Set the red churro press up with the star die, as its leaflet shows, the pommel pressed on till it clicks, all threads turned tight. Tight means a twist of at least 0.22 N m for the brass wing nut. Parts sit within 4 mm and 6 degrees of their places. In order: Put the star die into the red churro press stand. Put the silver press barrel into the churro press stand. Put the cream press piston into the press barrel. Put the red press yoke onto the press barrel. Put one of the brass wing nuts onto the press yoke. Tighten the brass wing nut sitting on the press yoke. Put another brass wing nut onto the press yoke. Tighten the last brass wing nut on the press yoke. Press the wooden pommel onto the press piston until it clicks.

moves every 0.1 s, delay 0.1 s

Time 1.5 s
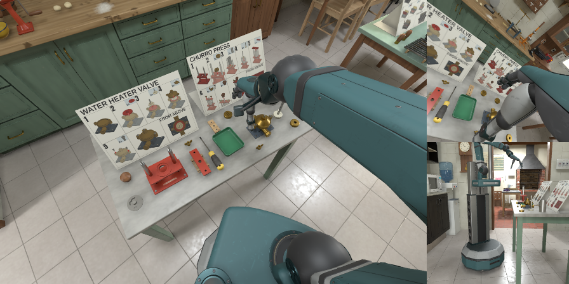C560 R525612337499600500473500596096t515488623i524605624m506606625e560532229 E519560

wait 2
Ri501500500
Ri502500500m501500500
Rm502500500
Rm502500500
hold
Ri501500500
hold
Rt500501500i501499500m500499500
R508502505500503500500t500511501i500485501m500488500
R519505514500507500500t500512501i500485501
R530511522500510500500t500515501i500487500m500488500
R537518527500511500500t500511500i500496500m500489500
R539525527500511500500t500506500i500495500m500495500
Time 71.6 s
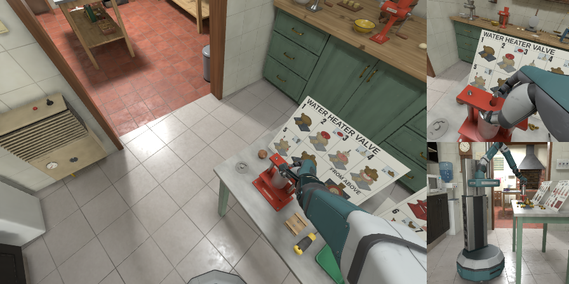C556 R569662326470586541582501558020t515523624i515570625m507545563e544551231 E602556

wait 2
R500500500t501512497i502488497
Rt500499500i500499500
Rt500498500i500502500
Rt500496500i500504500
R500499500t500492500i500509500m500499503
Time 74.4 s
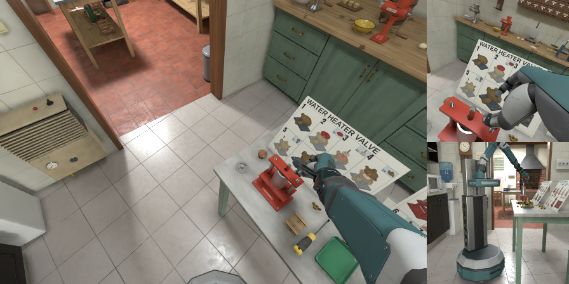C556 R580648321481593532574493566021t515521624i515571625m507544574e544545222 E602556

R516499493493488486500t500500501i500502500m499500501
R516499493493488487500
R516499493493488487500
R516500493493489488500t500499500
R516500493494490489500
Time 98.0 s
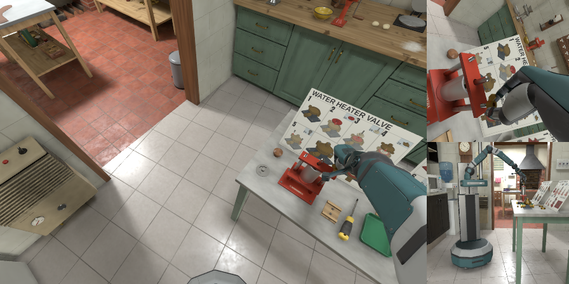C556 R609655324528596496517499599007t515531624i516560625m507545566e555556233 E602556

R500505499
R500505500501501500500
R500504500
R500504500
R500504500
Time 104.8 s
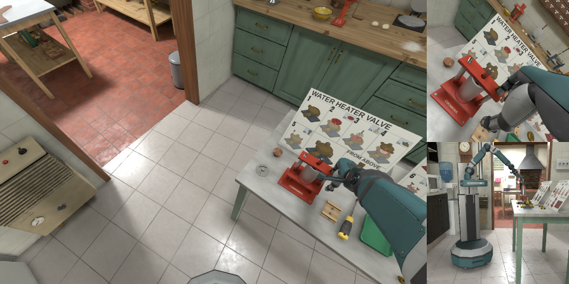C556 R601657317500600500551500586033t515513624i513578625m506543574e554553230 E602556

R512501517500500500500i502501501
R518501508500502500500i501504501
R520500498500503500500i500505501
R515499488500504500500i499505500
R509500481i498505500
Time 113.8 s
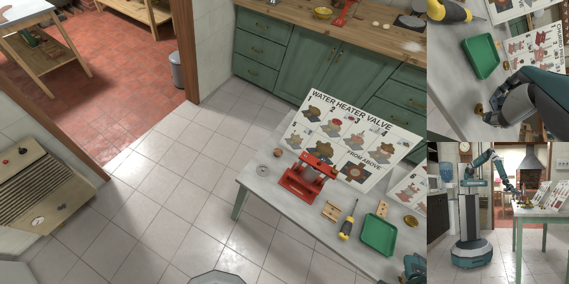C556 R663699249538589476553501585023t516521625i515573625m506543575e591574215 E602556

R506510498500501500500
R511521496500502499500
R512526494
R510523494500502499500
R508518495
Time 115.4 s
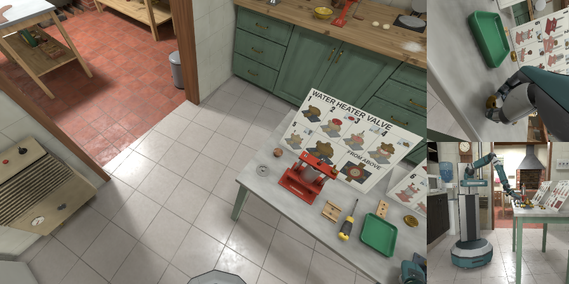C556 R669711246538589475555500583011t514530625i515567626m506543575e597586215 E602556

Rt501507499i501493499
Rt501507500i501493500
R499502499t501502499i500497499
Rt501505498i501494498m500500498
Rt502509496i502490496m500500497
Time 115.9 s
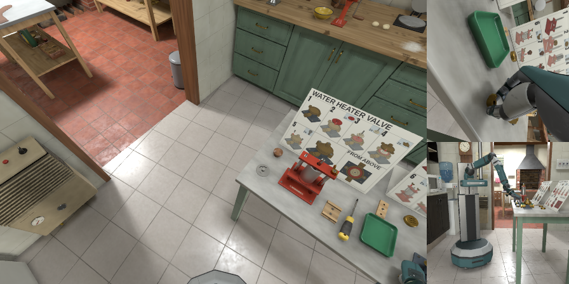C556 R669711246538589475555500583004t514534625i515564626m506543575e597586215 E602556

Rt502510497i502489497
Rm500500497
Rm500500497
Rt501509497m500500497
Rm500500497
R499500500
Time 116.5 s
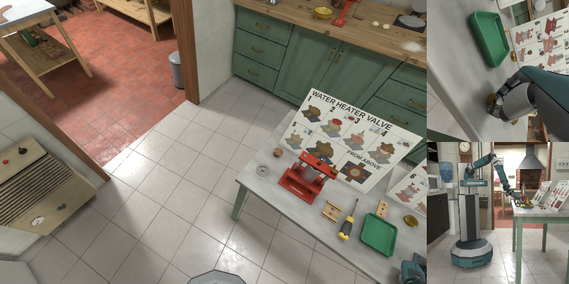C556 R669712246538589475555500583002t515536624i515562625m506544569e597586215 E602556

R497487502m500500497
R494474506500499500500
R483472519500496500500m500500497
R473479531500492500500
R468482538500491500500m500501497
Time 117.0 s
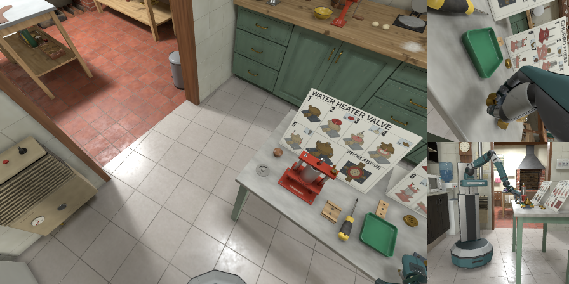C556 R662702253540589477550500586002t515536624i516562625m506544565e591577218 E602556

R468481538500491500500
R468477537500491500500
R468474537500491500500
R469471536500491501500
R470470535500492501500
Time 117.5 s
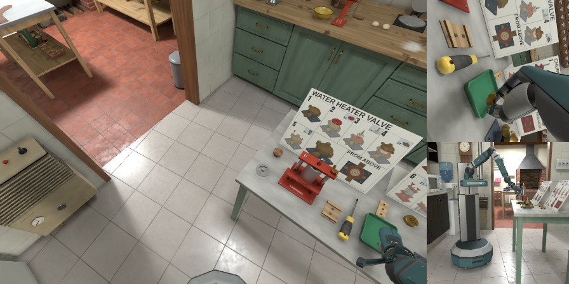C556 R646689272543589484535500594003t515536624i516562625m506545563e579566223 E602556

R471468534500492500500
R471467533500492500500
R471467533500492500500
R472466533500492500500
R472466533500492500500
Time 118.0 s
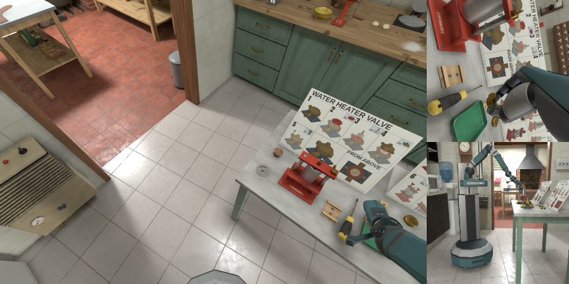C556 R631672290545589491521500598003t515536624i516562625m506545563e566556224 E602556

R472465533500492500500
R471466532500492500500
R471467532500492501500
R471467533500493501500
R471468534500492500500
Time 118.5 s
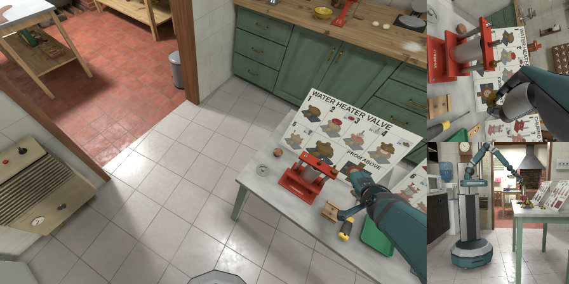C556 R617654307546589497506500600003t515536624i516562625m506545563e555549223 E602556

R470469535500492500500
R469471535500492500500
R468474536501492500500
R467476538501492500500
R466481539500492500500
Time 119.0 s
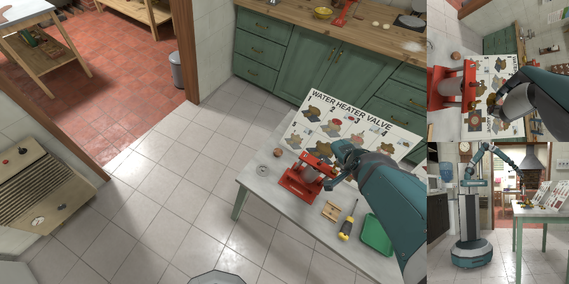C556 R601639326546589504491500600003t515536624i516562625m506545563e548548226 E602556

R467489538500492500500
R473507531500494500500
R481524522501496500500
R489533511501498500500
R495534504
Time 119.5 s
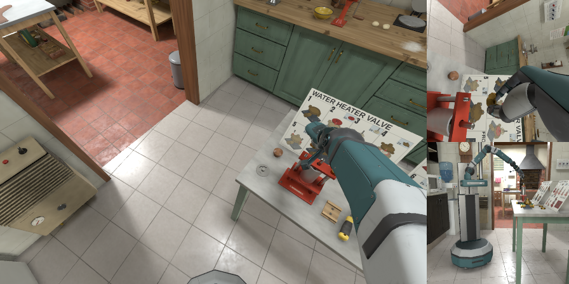C556 R589645339545589509482500598003t515536624i516562625m506545563e546554235 E602556

R498529500
R499522500
R499512500
hold
hold
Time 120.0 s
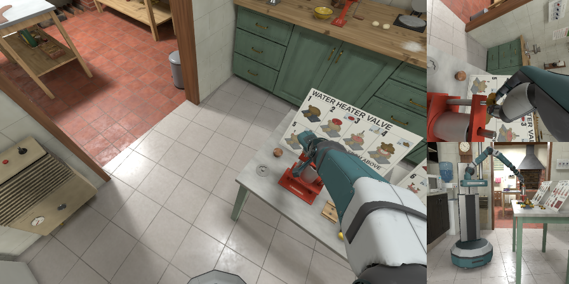C556 R589654340545589509482499598003t515536624i516562625m506545563e547558238 E602556

hold
R500500499
R501501499500501501500
R502503498501502501500
R502504498
R501505499
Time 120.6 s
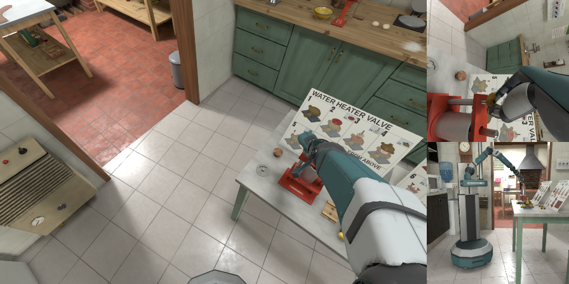C556 R589656339545589509483498599003t515536624i516562625m506545563e547558238 E602556

R501505500
R500505500
R500507500
R500500500
hold
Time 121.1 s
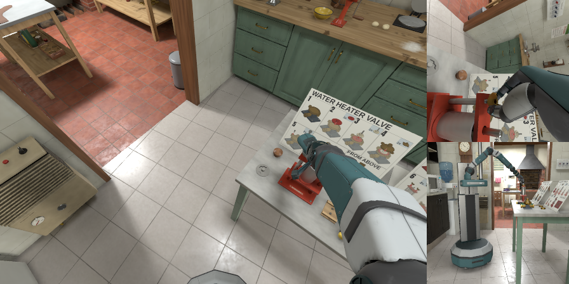C556 R589657339545589509484498599002t514536624i516561625m506545563e548559239 E602556

hold
hold
hold
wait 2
R500498500
R500496500500501501500
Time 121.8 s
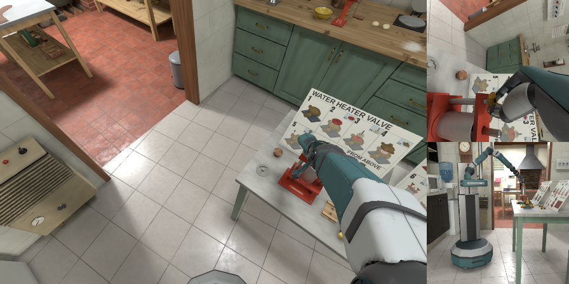C556 R589656339545589509483498599002t514536624i516561625m506545563e548558239 E602556

hold
hold
R500501500
R500503500
R500504500
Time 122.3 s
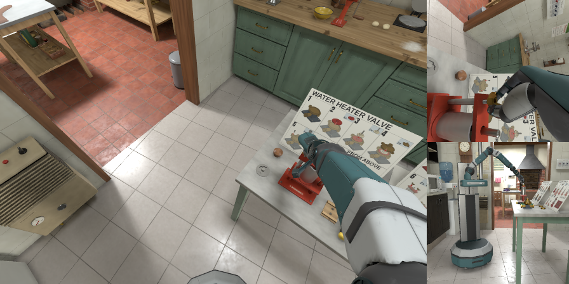C556 R589656339544589509484498599002t514536624i516561625m506545563e548558239 E602556

R500504499
R500505499t502508498i501490497
R500505499
R500505499500500500500
hold
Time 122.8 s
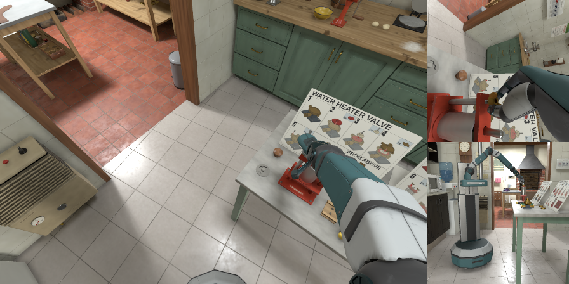C556 R589658340544589509484498599002t514536624i516561625m506545563e548559239 E602556

R500500500
hold
hold
hold
hold
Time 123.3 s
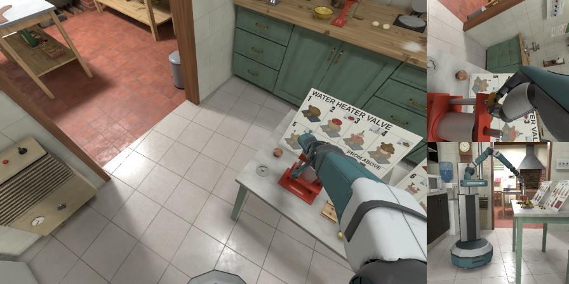C556 R589657340544589509484498599002t515536624i516560625m506545563e548559239 E602556

hold
R500498499
R500496499
R500496500
hold
hold
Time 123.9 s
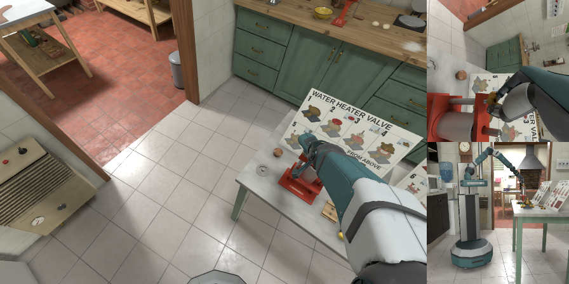C556 R589656339544589509484498599002t515536624i516560625m506545563e548558239 E602556

hold
R500499499
R501498499499501501500
R502500499
R501503499499501501500
R500505499
R500505500
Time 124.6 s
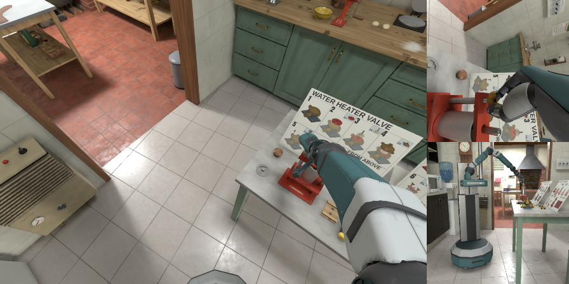C556 R590657339543590507486499599002t515536624i516560625m506545563e548559239 E602556

R500505500
R500506500
R500499500
hold
hold
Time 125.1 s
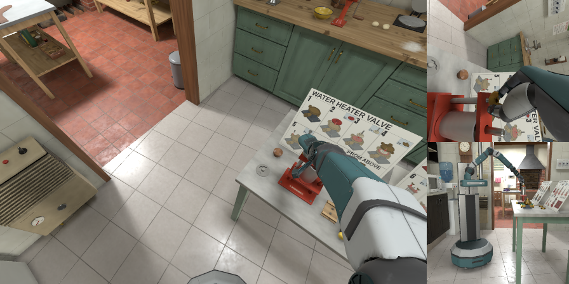C556 R590657339543590507486499599001t515536624i516559625m506545563e548559239 E602556

hold
Rt500505499
Rt500504499
R500501499
Rt499497501i499502501
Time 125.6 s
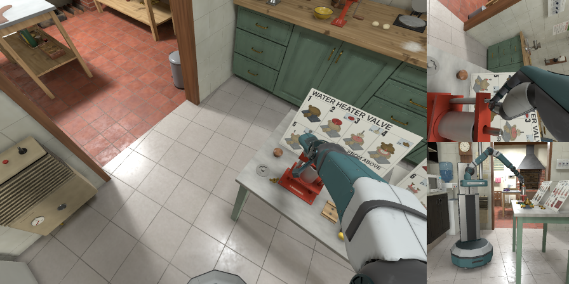C556 R590657339543590507486499599000t516543622i516555623m506545563e548559239 E602556

Rm500500502
Rm500500503
R500499500t500503499i500497499m500499504
R500497500t501507498i501494498m500500501
R500497500i501494498m500500499
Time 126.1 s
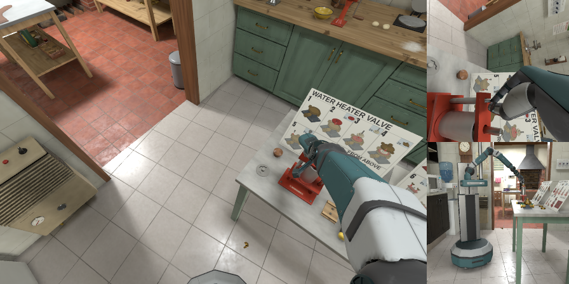C556 R590657339543590507486499599000t515542623i516555624m506544566e548559239 E602556

Rm500501498
Rt500498501i500502501m500501498
R500499500t499499502i499501502m500499510
Ri500500502
Rt500502501i500497501
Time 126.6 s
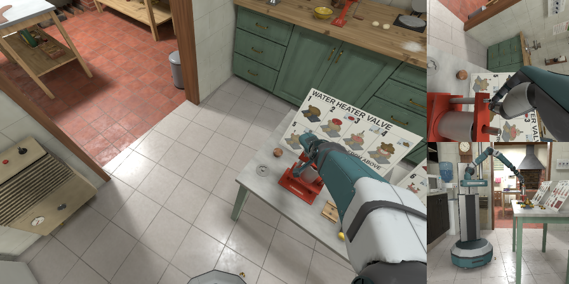C556 R590656339543590507486499599000t515542624i516556625m507543569e548559239 E602556

Ri501494500
Rt501504498i501495498m500501500
R498500500501499499500t501509497i502491497m500500497
R495501501501497497500t500505498i500496498
R494502502501496497500t500503500i500499500m500500497
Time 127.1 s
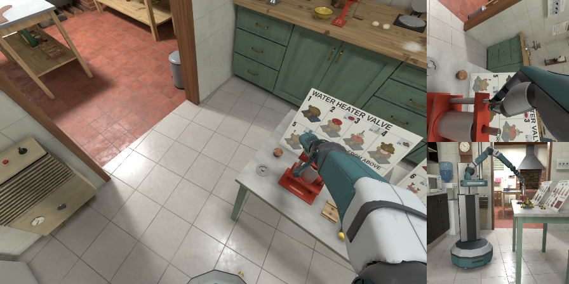C556 R589656339544590508485499599000t515541625i517551625m507544573e547558239 E602556

R496501501501498498500t500502499i499501500m499500500
Rt500503499i500501500m500500501
Rt501505498i501497499
Rt500504499i500499500
Rt500503499i500501500
Rt500504499i500499500m500500501
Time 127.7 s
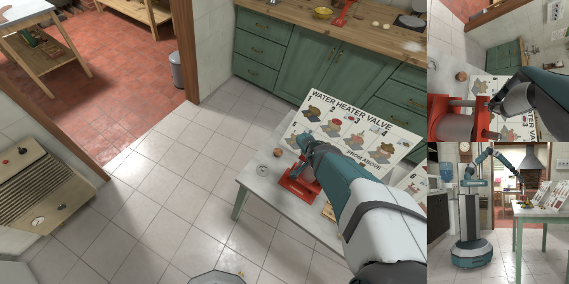C556 R588657340546588510482498598000t515540625i517551626m506543572e547558239 E602556

Rt501506498i501497499m500500499
R500501500t501505498i501498499
R500502500t501506498i501496499m500500498
R500504500m500500498
R500506500m500500497
R500507500t501507498i501494498
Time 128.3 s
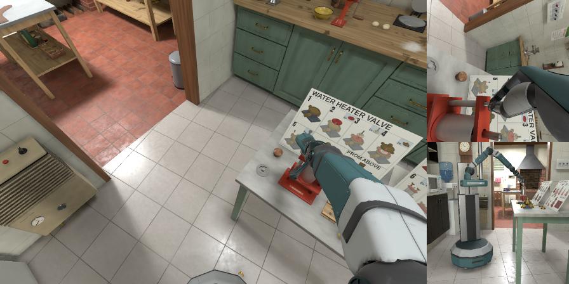C556 R588657340546588511482498598000t515541624i517552626m506544571e547559239 E602556

R501500500t501511498i501493498
Rm500500499
Rt501508497i501492497m500500499
Rt501509497
Rt501510497
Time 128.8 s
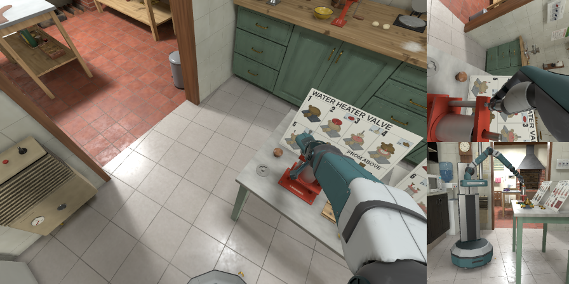C556 R588657340546588510482498598000t515543625i517553626m507544568e547558239 E602556

Rt501508497i500491497
R500498499t501509498i500492497
R500485499t501501500i500499499m500500501
R502470499t501485501i499515501m500500504
R507460494500501500500t501476500i499522500m500500506
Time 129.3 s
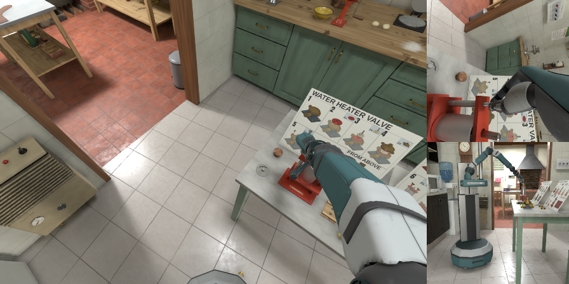C556 R588653340546588510482498598000t514542625i516554626m507543568e546556236 E602556

R515460487500503500500t501480499i499521499
R528476477500507501500t500484499
R538493469500510502500
R541504464500511502500
R541507461500512503500
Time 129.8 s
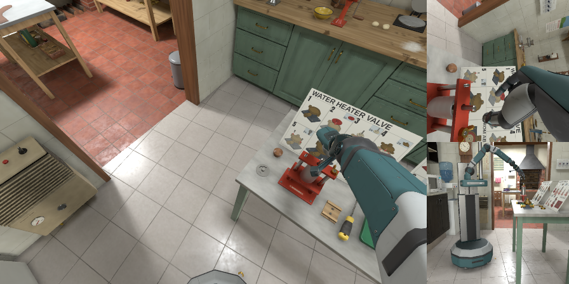C556 R600640329545589506493497600027t515518625i515576625m507544574e549550227 E602556

R540509459501514504500
R539510459501514504500
R537512457501515505500
R536513456502516505500
R534514455502516505500
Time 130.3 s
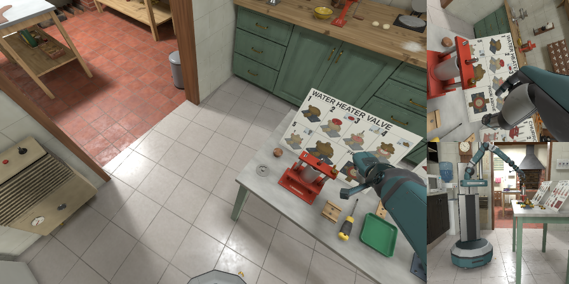C556 R620646308538593497519496598029t515517625i515577625m507544574e555548221 E602556

R532515453502516506500
R530516453502517506500
R528516452503517506500
R526517451503518506500
R524517451503518506500
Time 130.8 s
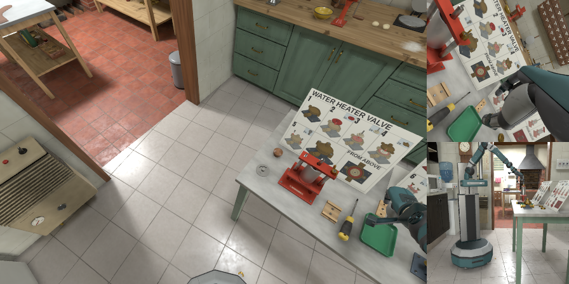C556 R635655284525596492548495587029t515517625i515577625m507544574e562548214 E602556

R521517451503518506500
R519517450504518506500
R517517449504518505500
R516516449504517505500
R514516447503518505500
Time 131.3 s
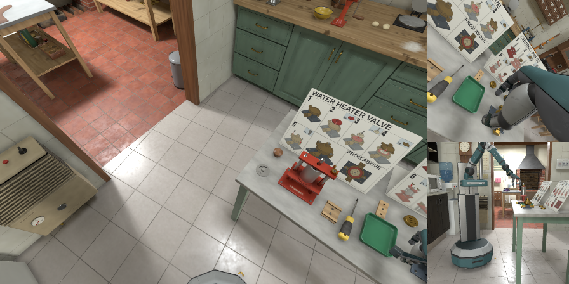C556 R644664259512599493575496566029t515517625i515577625m507544574e568548207 E602556

R512516445504518504500
R509515444504518504500
R507513444503517503500
R504511444503516503500
R502509447502515502500
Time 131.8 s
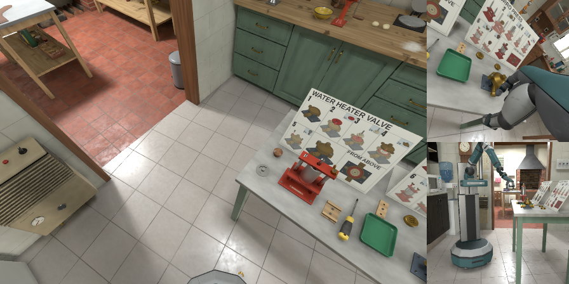C556 R648672231503600498592498539029t515517625i515577625m507544574e573549198 E602556

R500506452501513501500
R499504459501510501500
R498503467500508501500
R499501475500505500500
R500500485500503500500
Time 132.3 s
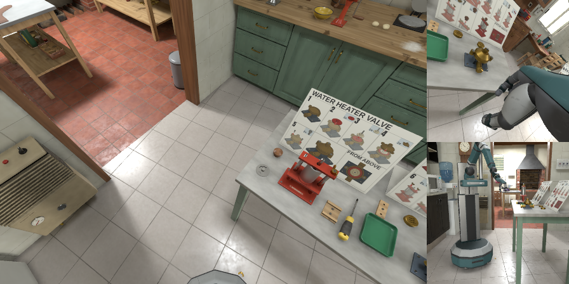C556 R648674211500600500598500520029t515517625i515577625m507544574e573548191 E602556

hold
R500500498
hold
hold
hold
E508501
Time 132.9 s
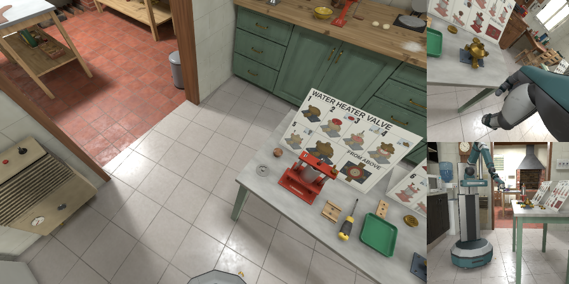C556 R648674208500600500598500518029t515517625i515577625m507544574e573548191 E602556

E530504
E563508
E597512
E622514
E632516
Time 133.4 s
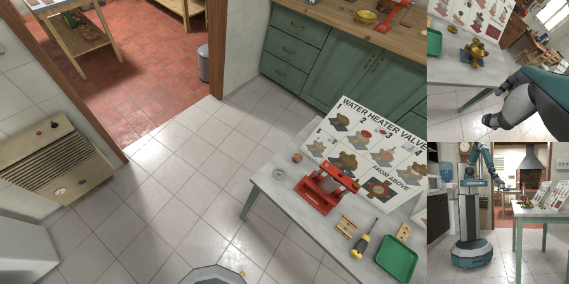C558 R637674171500600500600500491029t515517625i515577625m507544574e560547174 E618558

E626515
E604513
E570508
hold
hold
